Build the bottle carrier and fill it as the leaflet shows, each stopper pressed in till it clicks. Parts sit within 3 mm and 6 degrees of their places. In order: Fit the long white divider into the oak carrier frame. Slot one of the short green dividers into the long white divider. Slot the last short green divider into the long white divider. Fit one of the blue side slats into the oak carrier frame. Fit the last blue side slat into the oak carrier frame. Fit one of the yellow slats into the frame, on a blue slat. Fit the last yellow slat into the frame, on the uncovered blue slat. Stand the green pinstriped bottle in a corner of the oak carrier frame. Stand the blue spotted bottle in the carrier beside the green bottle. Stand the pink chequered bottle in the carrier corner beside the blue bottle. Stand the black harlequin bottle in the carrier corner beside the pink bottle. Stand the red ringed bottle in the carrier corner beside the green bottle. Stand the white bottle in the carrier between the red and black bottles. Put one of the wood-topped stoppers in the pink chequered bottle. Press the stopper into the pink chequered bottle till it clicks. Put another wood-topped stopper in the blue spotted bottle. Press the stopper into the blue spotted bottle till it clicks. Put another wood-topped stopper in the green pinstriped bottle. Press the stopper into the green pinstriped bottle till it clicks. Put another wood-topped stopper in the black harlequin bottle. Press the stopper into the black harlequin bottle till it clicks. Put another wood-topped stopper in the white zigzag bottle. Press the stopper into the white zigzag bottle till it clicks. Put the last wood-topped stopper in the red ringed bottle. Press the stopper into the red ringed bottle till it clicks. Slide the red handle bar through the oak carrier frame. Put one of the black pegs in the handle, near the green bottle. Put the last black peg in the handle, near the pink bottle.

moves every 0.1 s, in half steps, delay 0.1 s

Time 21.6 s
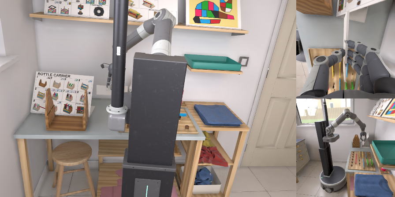C522 R448641644484598509492489599000t500489675i530511678m500511678r470511677e524520584

R419458446
R419458446
R417458447500498500500e458484484
R416460446e459488486
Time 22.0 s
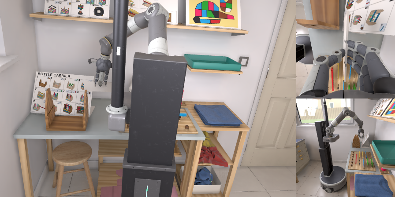C522 R429631632484598509492489599000t500489675i530511678m500511678r470511677e513514579

R417460447
R416460446
R416460446
R416462446
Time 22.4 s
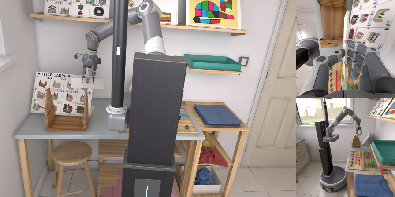C522 R410622621484598509492489599000t500489675i530511678m500511678r470511677e503511576

R416468446498500501500
R415476444e448508492
R419484446e447512493
R439504459e455514497
